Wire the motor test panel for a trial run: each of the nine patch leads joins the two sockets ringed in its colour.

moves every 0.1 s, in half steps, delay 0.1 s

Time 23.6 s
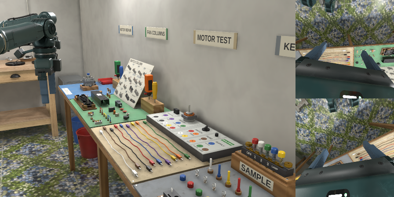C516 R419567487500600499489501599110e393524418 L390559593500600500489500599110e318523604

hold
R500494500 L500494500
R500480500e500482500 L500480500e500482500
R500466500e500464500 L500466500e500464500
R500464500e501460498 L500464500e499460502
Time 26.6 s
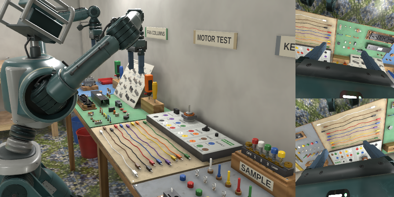C516 R488560565500600499462501593110e480516489 L432552659500600500462500593110e359515648

B514505507
hold
hold
hold
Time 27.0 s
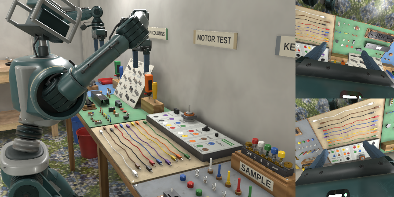C516 R492560570500600499461501592110e486516496 L434552663500600500461500592110e362515652

hold
hold
hold
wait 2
R499502502502500501500
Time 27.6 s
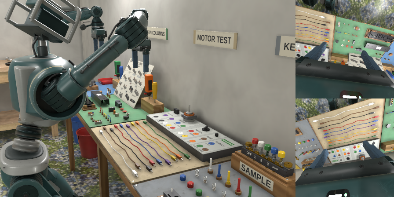C516 R491559570500600499461501592110e486516496 L434551663500600500461500592110e361515652

R494502506503502504500
R487504511506504506500e500500500
R481506519510504510500e497498496
R474506523513506514500e500498496
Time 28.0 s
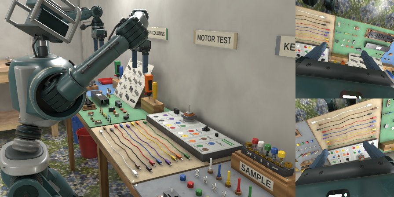C516 R490560571498600502462497593110e486516496 L434551663500600500461500592110e362515652

R470506527516510517500e501500494
R466508534520514522500e501500494
R461504540523516526500e502502492
R456498545523518530500e502502492
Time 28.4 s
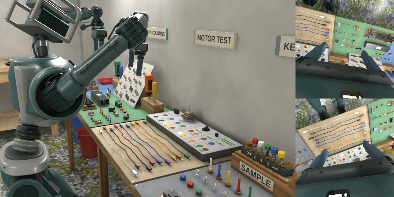C516 R483562577485598515471481594110e486516495 L434552663500600500461500592110e362515652

R455494546523524533500e500502491
R456488549525528538500e500500487
R458480553526532541500e502502488
R464474555526538545500e502502488
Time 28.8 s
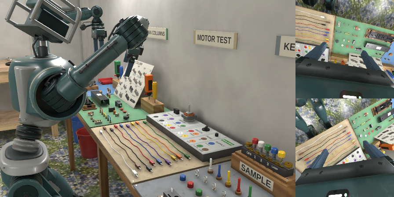C516 R474560588467587536495460591110e486516493 L434551663500600500461500592110e362515652

R473468556525542552500e503502486
R486460556524548553500e503502486
R503458554520552556500e503504486
R521460550518556559500e501502485
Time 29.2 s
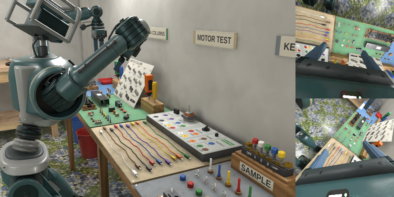C516 R468552602455559568547451574110e487516490 L434551663500600500461500592110e362515652

R542464545516562560500e501502485
R560472536513566561500e501502485
R577484525510570562500e501504485
R594500511507574563500e501504485
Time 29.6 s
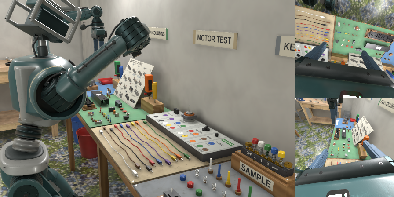C516 R478546611474532591592479534110e487517486 L434551663500600500461500592110e362515652

R607516495505576564500
R611536478501578562500
R613554458499580558500e501504485
R607570439494580554500e504508484
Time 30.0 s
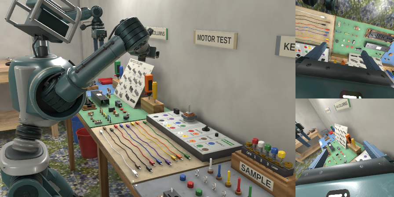C516 R501551608517527595594526476110e487517483 L434551663500600500461500592110e362515652

R598584418490580553500e501504485
R582592401487580550500
R564596387484578543500
R548598376481578540500
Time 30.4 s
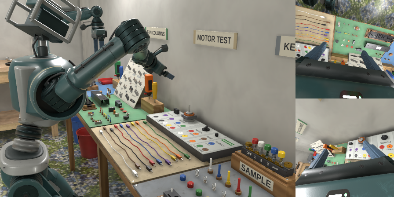C516 R520567592551545574554550432110e487518480 L434551663500600500461500592110e362515652

R532592372479578539500e504506493
R521586375481578540500
R514578388484578539500
R502566402483576536500
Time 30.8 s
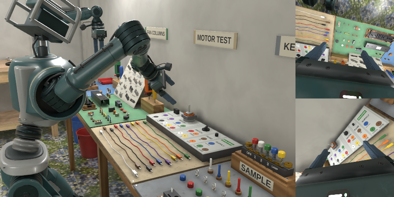C516 R528590561564573524482544412110e488520479 L434551663500600500461500592110e362515652

R489556415483570532500e515516519
R479544423483564527500e516520517
R474536434482556525500
R468528445483548523500
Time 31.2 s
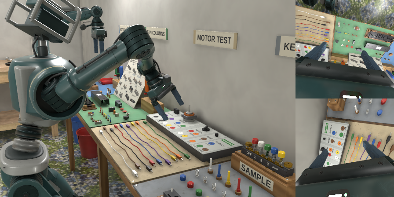C516 R525600544549586488436527428110e491523482 L434551663500600500461500592110e362515652

R468518454485540519500
R471512462484534517500
R475508471486526513500
R479506480490520510500
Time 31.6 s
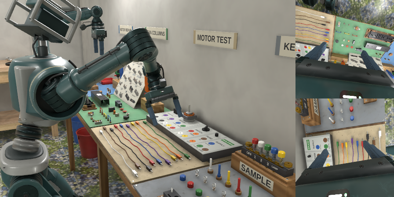C516 R518605533528589465413508451110e492525485 L434551663500600500461500592110e362515652

R485504485494514506500
R493502492496506503500
R496500498
hold
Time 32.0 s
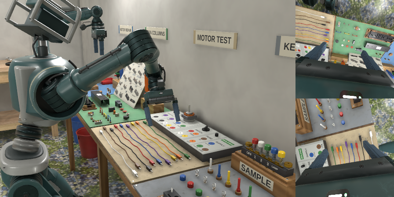C516 R515606529519588457408500461110e493526485 L434551663500600500461500592110e362515652

hold
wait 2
L497504501498500499500
L495508502496498498500
L491514504494498499500
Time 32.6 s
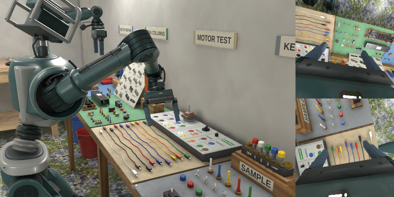C516 R515606530519588457408500461110e493526486 L434552663500600500461500592110e361515652

L487522502490498497500e484514505
L486528501488498496500e478518507
L482532500485496494500e476528512
L483540498480496494500e474536515
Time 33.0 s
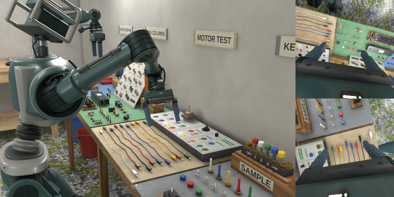C516 R515606530519588457408500461110e493526486 L431556663502600493459507591110e358519654

R500500500 L483546493478498495500e474540515
L486550488476500494500e473546517
L491556479474500493500e472554519
L494560469471502491500e478560520
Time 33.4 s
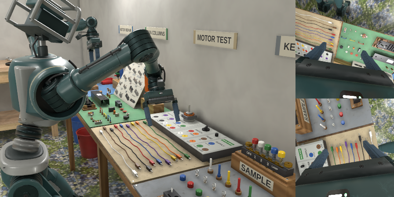C516 R515606530519588457408500461110e493526486 L427566662507597477458524588110e352528658

L499562459468506492500
L506562451466508491500
L511560445466510491500e499574524
L517558446469514490500e508584527
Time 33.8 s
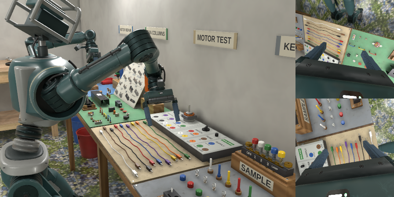C516 R515606530519588457408500461110e493526486 L427580654512588453463548580110e348542662

L524558450473520490500e523584528
L531558455481524490500e537580529
L536558458485528490500e552580525
L542554454490534490500e568574525
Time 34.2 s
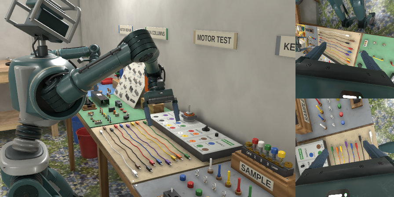C516 R515606530519588457408500461110e493526486 L433595641509574434481567572110e356565670

Re504506497 L548552448493538492500e582562521
L552546441498542490500e594546516
L548542435504544493500e601532510
L544538435510548494500e604516505
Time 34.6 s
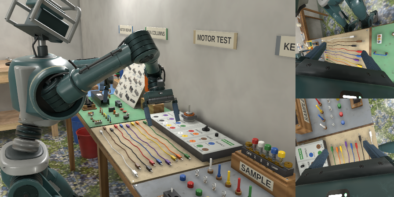C516 R515606530519588457408500461110e494527485 L442605631495571430505571571110e371574673

L542534438514550494500e612500498
L538532445519550494500e611484491
L532528453525550495500e608468485
L528524465530548495500e600458478
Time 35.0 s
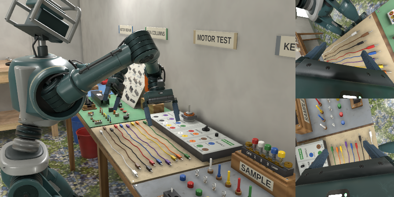C516 R515606530519588457408500461110e493527485 L452613618473578443535563570110e396575672

L526520477534546495500e595448471
L525516491539544496500e588440463
L525510504540542497500e579432458
L523504517542538497500e567428454
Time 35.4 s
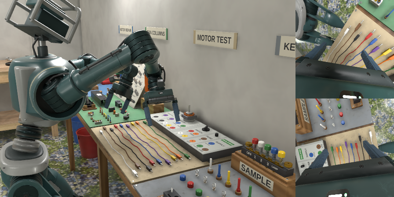C516 R515606530519588457408500461110e493527485 L458617612461589478561543566110e417564665

L523496528544534498500e558428450
L524488535542532497500e547430450
L523482537539528498500e535432451
L521478541538524500500e528436451
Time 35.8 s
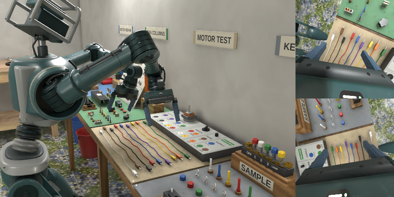C516 R515606530519588457408500461110e493526485 L463617617462591519579522557110e430548655

L520474543534522500500e520442454
L517472541531518501500e513448459
L513472539527516501500e508456464
L513472536522514501500e505462469
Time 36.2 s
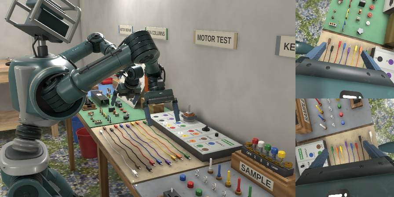C516 R515606530519588457408500461110e493527485 L467611626467582548588508547110e434535644

L509476530521510500500e503468472
L508480523516506499500e503476477
L505484516511504501500e500482482
L503490511506504501500
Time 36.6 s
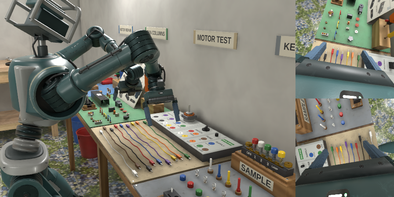C516 R515606530519588457408500461110e493526485 L470606633472573562591501540110e435527638

L501496503504502500500
L500498500
hold
hold
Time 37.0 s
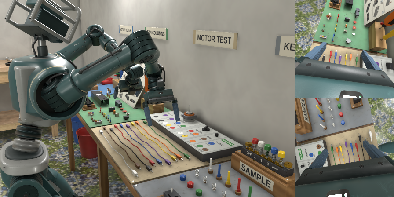C516 R515606530519588457408500461110e493527485 L470604634473570565592500539110e435526637

R501512498496500500460e508514502 L500512500500500500460
R503524495492500498460e517530507 L501526498500500500460
R506536494491500495460 L504536497499498502460
R506542494489500494460 L503542495498498499460
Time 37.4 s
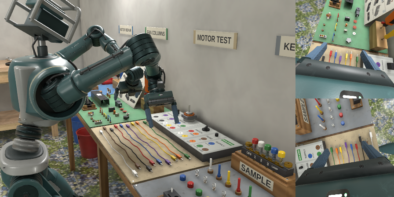C516 R515609529520587454408500461092e496531487 L470608634472570565592500539097e437529637

R506548494487500495460 L501548494498498499460
R506550494487500495460e515536528 L503550495500498500460e520540501
R506548492488500493460e516544522 L505548496500500500460e518548509
R506544494488500493461e513540523 L504546493500500500460
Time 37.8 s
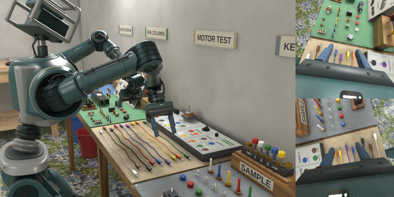C516 R516619528522582447408500461061e498536492 L471617633471571565591500541065e441534637

R505538496488498496500 L503540495500498500466
R505534496490498497500 L502536496
R503530495491500495500 L502530496
R503526495493500496500 L501528498498500499500
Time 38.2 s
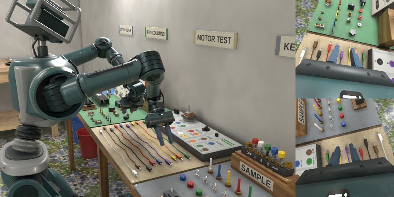C516 R517627526526576440408499460025e500544497 L471626632471570565591500541029e444542636

R504522497495500497500 L501522498
R503520499495500497500 L501520498e504522505
R501514498 L502514496e502524508
R501510498498500499500 L501510498500498500500e500520509
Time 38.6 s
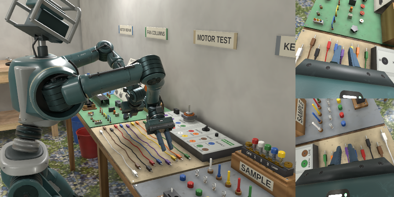C516 R518633526528571436408500460022e501548501 L472632632471571564591500541022e445548637

R501506498498500499500 L500504500
R500502500
L500500500
hold
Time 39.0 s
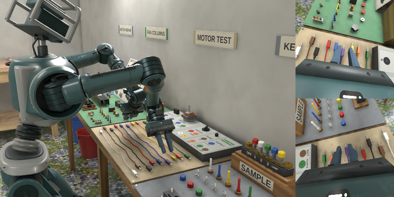C516 R518634525528571435408500460022e501549502 L472633632470571564591500542022e445549638

R500502500 L500504500
R500516500500498500500e505520496 L500518500
R503532499e507536495 L501532503
R503536499500498500500e505534498 L501536503
R500532500 L500532500
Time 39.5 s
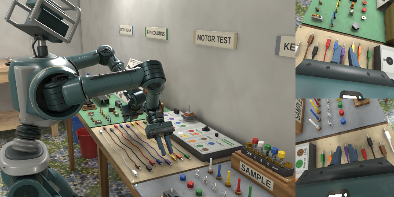C516 R518638525528571435409500459022e502553501 L472637632470571564591500542022e446552637

R500528500 L500528500
R500522500 L500524500e500524504
R500518500 L500518500e498524508
R500512500 L500512500e499522506
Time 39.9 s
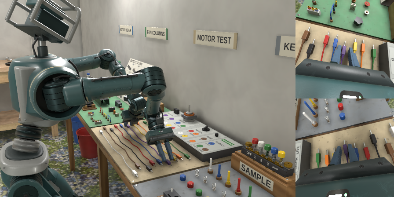C516 R518644525529571436409499459022e502558503 L472644632470571564591500542022e447558637

L500506500e497510505
hold
hold
hold
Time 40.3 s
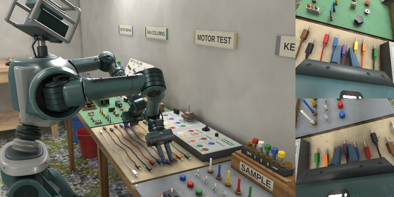C516 R518645525529571436409500459022e502558503 L472644632470570564591500542022e447560638

R500504500500500500478 L500506500498500499478
hold
L500506500
L502506501500502500500
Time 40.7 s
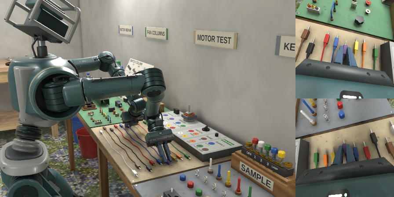C516 R518645525529570435409500459011e502558503 L472644632470571564591500542011e447560638

R502500501 L502502501
R501478503504500500500 L502480501498500499500
R500452504508502502500 L501454503495496493500
R501434507520506504500 L502436501488486480500
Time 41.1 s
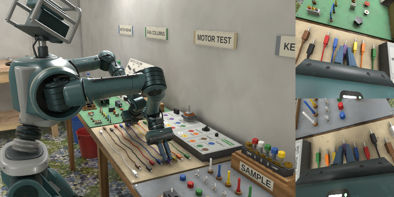C516 R518640526528573437409501459011e503555500 L472639632471572563590499543011e445556640

R501432512534510504500 L505432503482478470500
R503440520542512506500e494456422 L511440506477474463500
R506450528545512508500e491470427 L514450507474472459500
R507462538547512509500e492486434 L519462510475472457500
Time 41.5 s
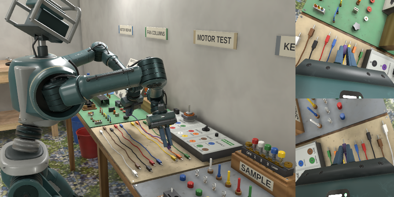C516 R519628529522587456406507467011e502547488 L474627633481586548580486558011e436548649

R508472545547512509500e493498444 L521470511475472457500
R508482554547512509500 L524480510475472457500
R507490560548512507500 L526490511475472457500
R511496569546512506500 L534496513475472457500
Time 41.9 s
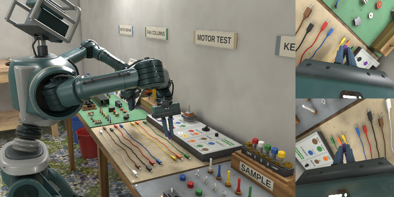C516 R520622540513599489403510479011e500546476 L479621635503596528559476577011e421545660

R516498581548512507500 L541500517475472457500
R521500597547512509500 L551502523475474457500e459520521
R527502612545512508500e511532531 L561500526475474457500
R524502626542512506500e513532552 L563500527478476461500
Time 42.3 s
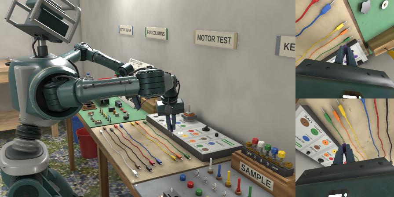C516 R525622563507596528401509494011e502554477 L491621640534593512529478593011e409551668

R516500635538510505500e512534567 L558500526479478466500
R508500638536510505500e507530576 L553500524482480470500
R503502635534508504500 L550502522484482471500
R497500634532508503500 L547500518484482471500
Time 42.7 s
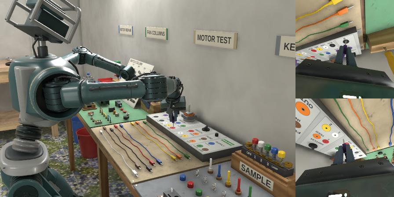C516 R528622589506587550400506503011e503560488 L502621645552585506511486598011e407555669

R496502631529508504500 L543500516484482471500
R495504620527506505500e485536583 L541502517486484475500
R496506606521506502500 L538506513488488480500
R501510591515504501500 L540508510493492487500
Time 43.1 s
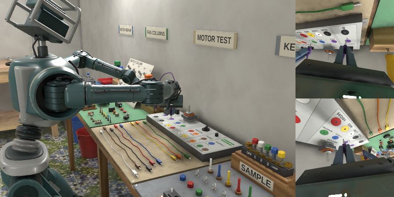C516 R528622616506574567400501509011e502568507 L511622649567574505496497600011e406560670

R506512578509502500500 L541512513497496494500
R510514562 L540512510e531506489
R509514548 L534512509e532502487
R505514532 L527510505e524502490
